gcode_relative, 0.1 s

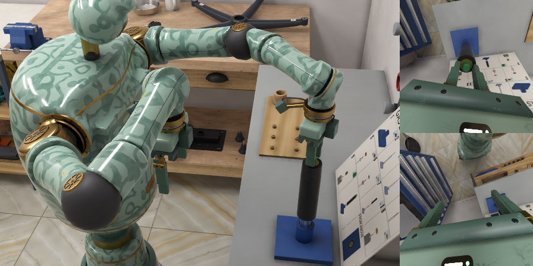R 282 -162 360, 0 0 -100, 0 100 0, 110. L 566 33 297, 0 1 -100, 24 97 1, 29. Base. Camera 610 -969 1099, -25 76 -60, 96 28 -4

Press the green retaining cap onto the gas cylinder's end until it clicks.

T2 G91 G1 X-0.1 Y0.5 Z5.8
